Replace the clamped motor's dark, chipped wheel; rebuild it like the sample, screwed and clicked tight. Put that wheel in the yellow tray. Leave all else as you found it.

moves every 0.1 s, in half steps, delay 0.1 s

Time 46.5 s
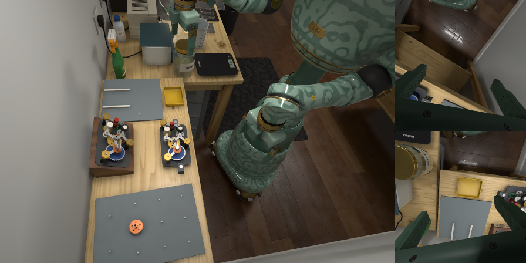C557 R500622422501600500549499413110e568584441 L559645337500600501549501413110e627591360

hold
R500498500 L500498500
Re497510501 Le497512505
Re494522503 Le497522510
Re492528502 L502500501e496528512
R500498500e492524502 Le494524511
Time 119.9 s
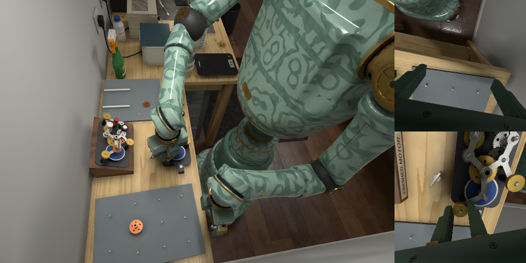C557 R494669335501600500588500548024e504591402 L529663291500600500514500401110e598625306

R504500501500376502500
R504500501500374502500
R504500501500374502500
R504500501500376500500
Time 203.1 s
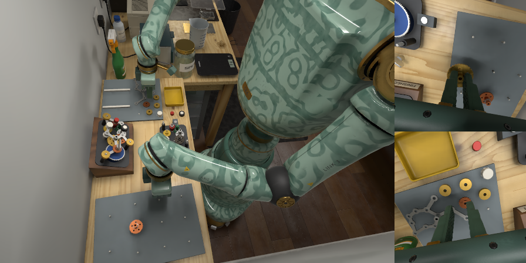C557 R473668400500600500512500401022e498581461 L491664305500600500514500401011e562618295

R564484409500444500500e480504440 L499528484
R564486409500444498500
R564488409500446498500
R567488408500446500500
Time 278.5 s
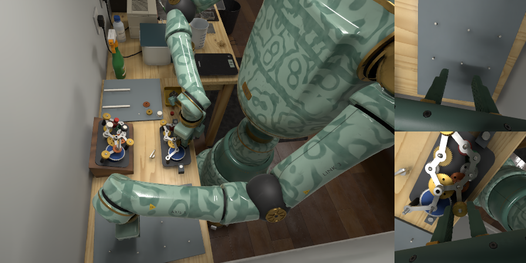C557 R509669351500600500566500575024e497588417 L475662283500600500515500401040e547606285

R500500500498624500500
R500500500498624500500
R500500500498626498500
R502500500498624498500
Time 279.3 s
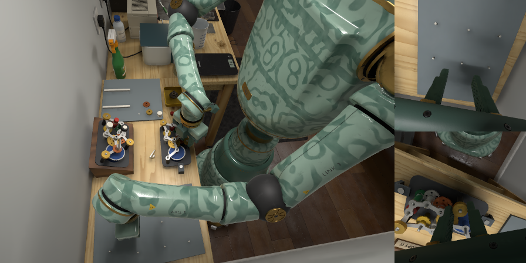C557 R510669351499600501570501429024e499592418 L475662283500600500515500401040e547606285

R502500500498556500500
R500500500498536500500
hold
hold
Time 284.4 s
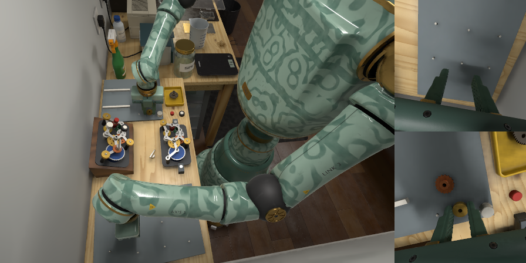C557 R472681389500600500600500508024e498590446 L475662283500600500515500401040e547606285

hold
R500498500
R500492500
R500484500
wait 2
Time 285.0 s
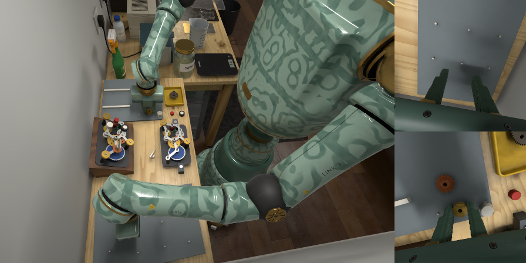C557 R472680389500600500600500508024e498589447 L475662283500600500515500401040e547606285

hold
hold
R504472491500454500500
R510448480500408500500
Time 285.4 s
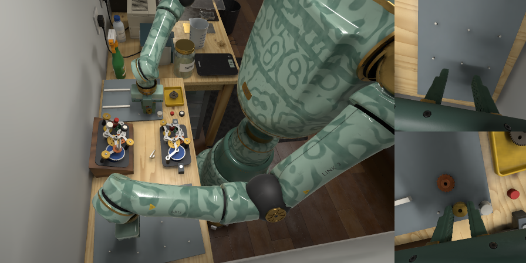C557 R472679389500600500599500511024e498589447 L475662283500600500515500401040e547606285

R517436457502388500500
R528440434502388500500
R534448417502388500500
R537460412500388500500
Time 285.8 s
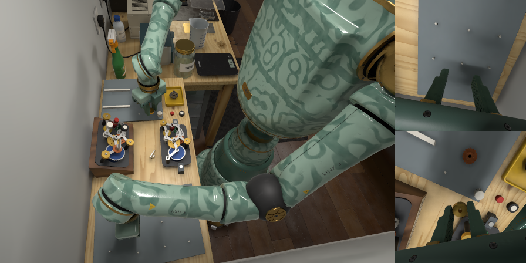C557 R476666378500600500562500579024e494584444 L475662283500600500515500401040e547606285

R540472408500386500500
R541478406500386502500
R540484406500388502500
R541490404500388502500
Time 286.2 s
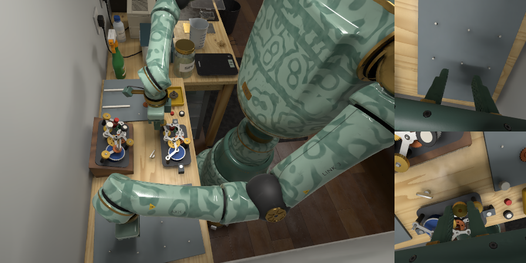C557 R484661359500600500484500599024e493583429 L475662283500600500515500401040e547606285

R541498404500388500500
R540506408500388500500
R532516427500388502500
R521522449498394502500
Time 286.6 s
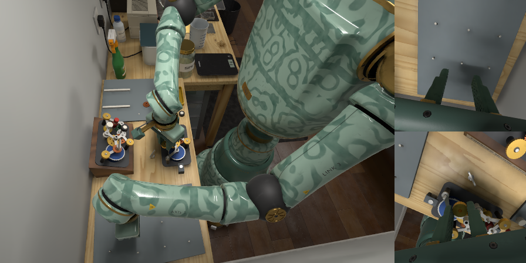C557 R492661340500600501418500557024e497585410 L475662283500600500515500401040e547606285

R509516475498432502500
R504506493
R502500500500496500500
hold
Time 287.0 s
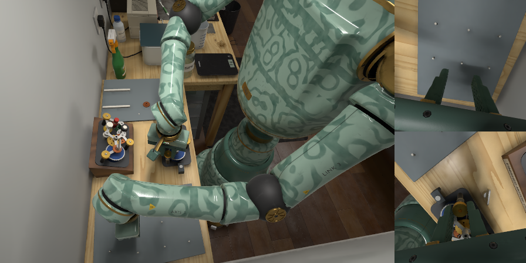C557 R494664335500600500402500520024e501587403 L475662283500600500515500401040e547606285

hold
R498502502
R495504503
R495508503
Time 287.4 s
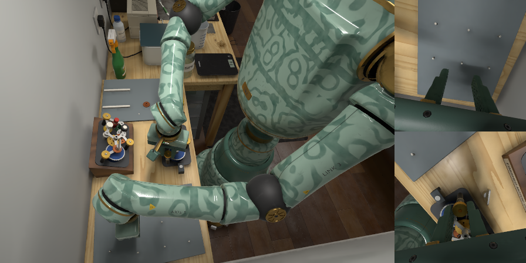C557 R494664335500600500402500520024e501587403 L475662283500600500515500401040e547606285

R498512502
R500514500
R500518500
R500520500
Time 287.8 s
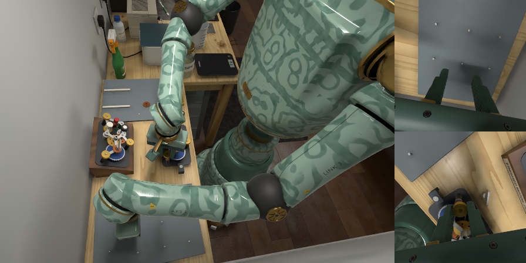C557 R493665335500600500402500519024e501587403 L475662283500600500515500401040e547606285

R502522500500508500500
R502520500500550500500e505504495
R502518500500596498500e505502495
R502516502500622498500
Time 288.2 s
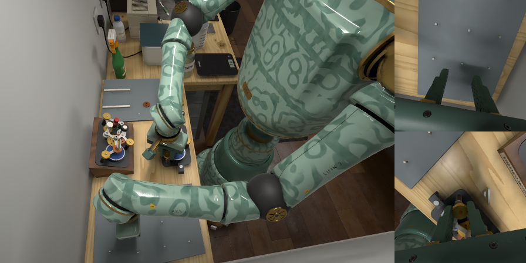C557 R493666335500600500405500532024e502588403 L475662283500600500515500401040e547606285

R502514502500626500500
R500512502502626500500
R499504504500626498500
R500500502500626500500
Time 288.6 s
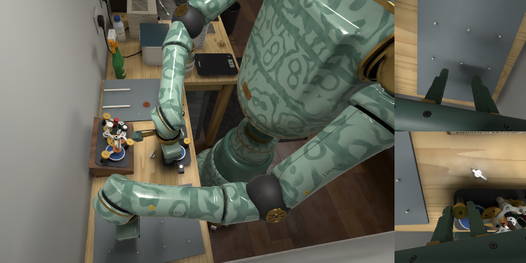C557 R493668335500600500475500597023e503589402 L475662283500600500515500401040e547606285

R500498502500626500500e498496498
R500498502500626498500
R500498502500624498500
R500500502500624498500
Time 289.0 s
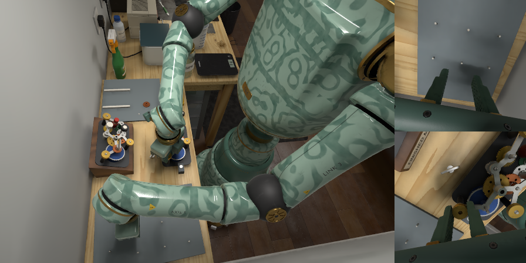C557 R494668335501600500561500580023e503589402 L475662283500600500515500401040e547606285

R498500502500624500500
R500500502500624500500e498498500
R500500502500626500500
R498500502500626498500
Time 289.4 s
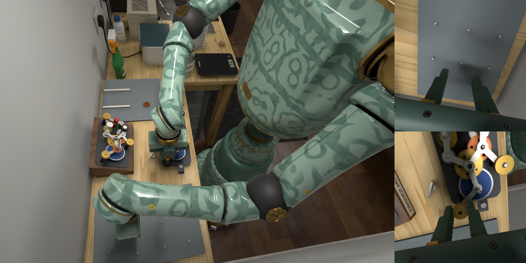C557 R494668335500600500600500502023e503589402 L475662283500600500515500401040e547606285

R498498502500626498500
R498498502500624500500
R498498502500624500500
R498500502498626500500e497498503
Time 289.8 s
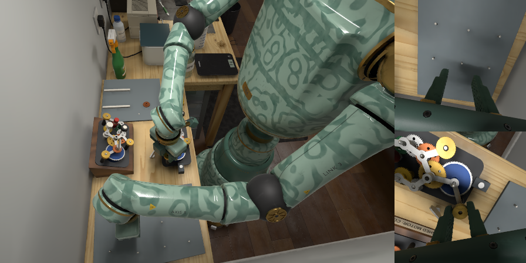C557 R494668335500600500564500423023e504590402 L475662283500600500515500401040e547606285

R497500503500626500500
R497500503500624500500
R497498503500616500500
R497498503500574500500
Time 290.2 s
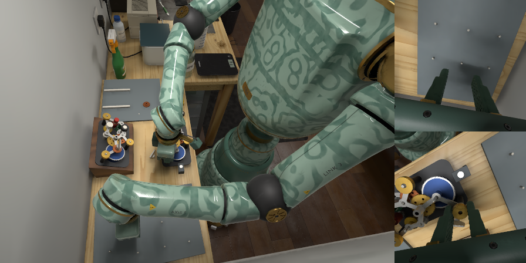C557 R494668335500600500491500400023e504590402 L475662283500600500515500401040e547606285

R497500503500528500500
hold
hold
R500500500500500500500
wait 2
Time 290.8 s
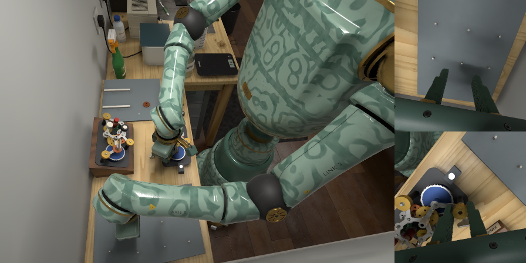C557 R494668335501600499458500409023e504591403 L475662283500600500515500401040e547606285

hold
R500498500500500500500
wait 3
R500500502500498502510
R497500503502488502508
R497500503502448502500
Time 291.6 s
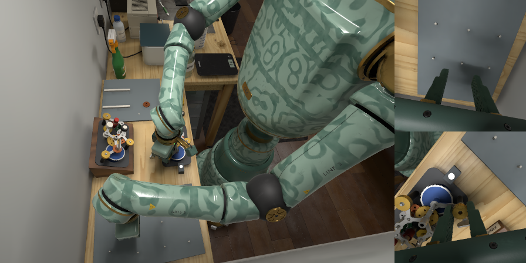C557 R494668334500600499459499409025e504591403 L475662283500600500515500401040e547606285

R502498500500404500500
R502498500500380500500
R500498500502376502500
R500500500502376502500
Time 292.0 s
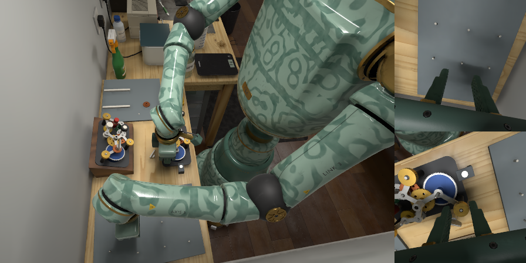C557 R493668335500600500504500400031e504590403 L475662283500600500515500401040e547606285

R502500500500376500500
R502498500500376500500
R500498500500376502500e494492499
R500500500502376502500
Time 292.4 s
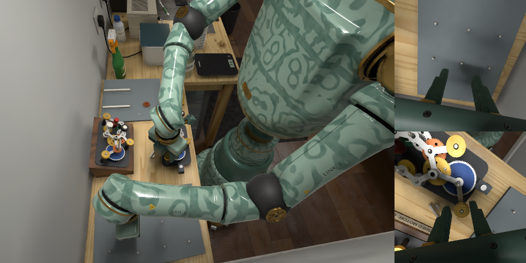C557 R493668335500600500586499449031e504590403 L475662283500600500515500401040e547606285

R502500500502376500500
R502498500500376500500
R500498500500376502500
R500500502500376502500
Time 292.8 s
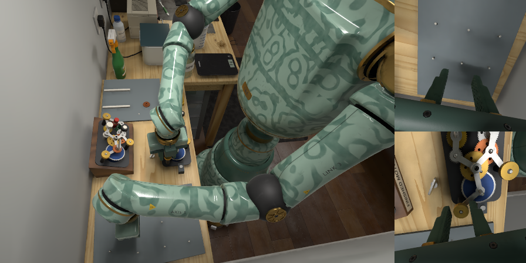C557 R493668335501600500593499536031e503589402 L475662283500600500515500401040e547606285

R500500500502376502500
R500500500502376500500
R500498500500378500500
R500498500500376500500e496492501
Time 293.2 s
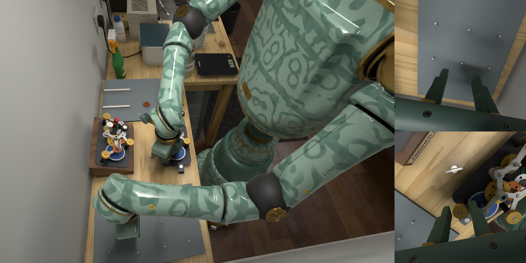C557 R493668335500600501530499595031e503589402 L475662283500600500515500401040e547606285

R500498500500376502500
R500498500500376502500
R502500500500376502500
R502500500500376500500
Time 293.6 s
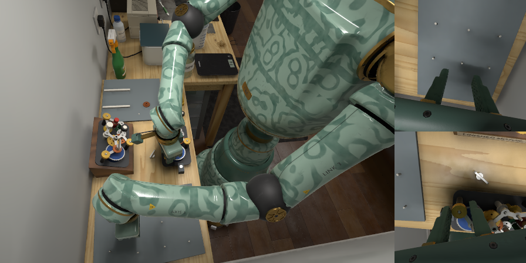C557 R493668335500600500445500583031e503588402 L475662283500600500515500401040e547606285

R500500500500384500500
R500498500500424500500
R500498500500478500482
R500498500500544500500
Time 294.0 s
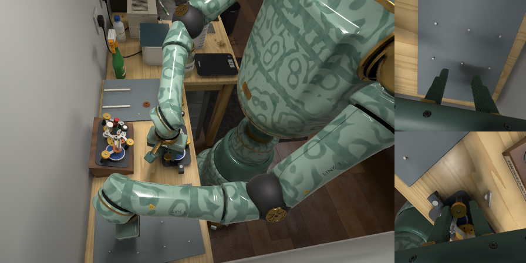C557 R493668335500600500402500522031e503589402 L475662283500600500515500401040e547606285

R496498501500596500500e498496500
R496500501500622500500
R498500502500626500500
R498500502500628500500
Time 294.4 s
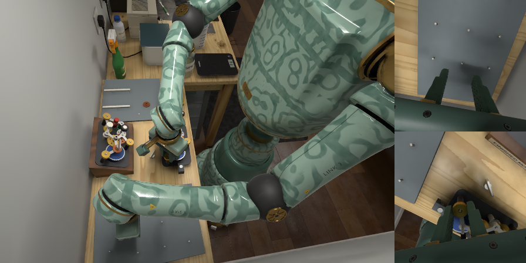C557 R494668335501600500427500568024e503588402 L475662283500600500515500401040e547606285

R498500502500628500500e498498500
R498500502500626500500
R498500502500626500500
R498500502500628500500
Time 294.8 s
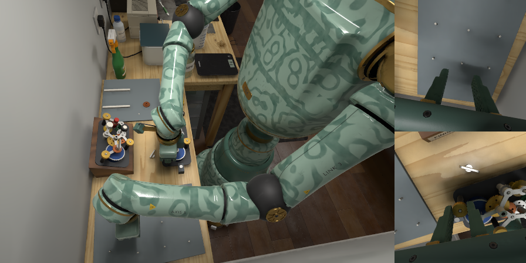C557 R494668334500600500496500600024e503589402 L475662283500600500515500401040e547606285

R498500502498628500500
R498500502498628500500e500498502
R498500502498628498500
R498500502500626498500
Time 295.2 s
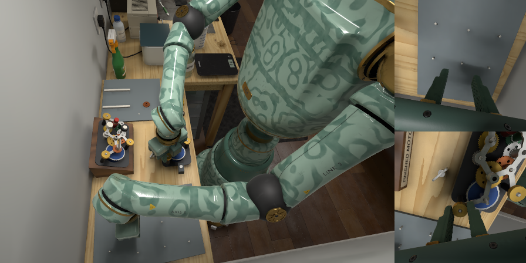C557 R494668334500600500583500556024e503589402 L475662283500600500515500401040e547606285

R498500502500626498500
R500500500500628498500
R500500500500628498500e498500500
R500500500500626498500
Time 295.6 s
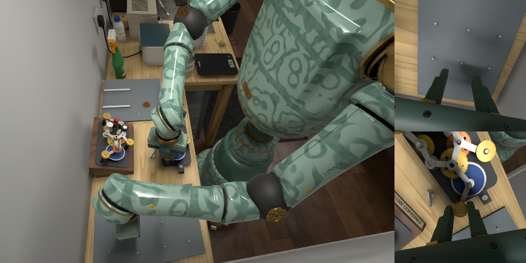C557 R494668334500600500595500470024e504590402 L475662283500600500515500401040e547605285

R500500500498624500500
R500500500498624500500
R500500500498626500500
R500500498498626498500e502500500
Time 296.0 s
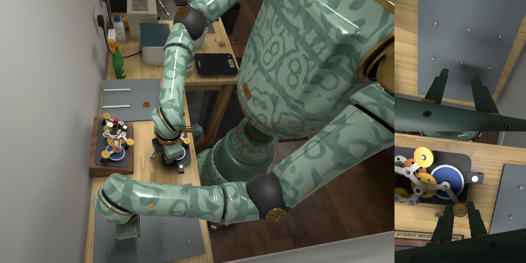C557 R494668334500600500535500406024e504590402 L475662283500600500515500401040e547606285

R500500498498616498500
R500500498498574500500
R500500498498530502500
hold
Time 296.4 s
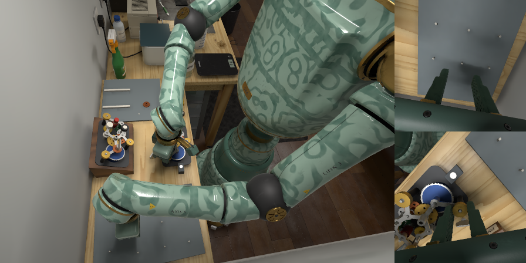C557 R494668334500600501464501407024e504591402 L475662283500600500515500401040e547606285

hold
R500500498498498500510
R500500498498488500507
R500500500500448500500
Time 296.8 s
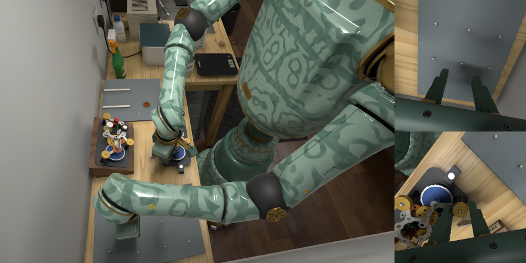C557 R494668334500600500458500409034e504591402 L475662283500600500515500401040e547606285

R502498502500404502500
R502498500500380502500
R500500500500376502500
R500500500500374500500
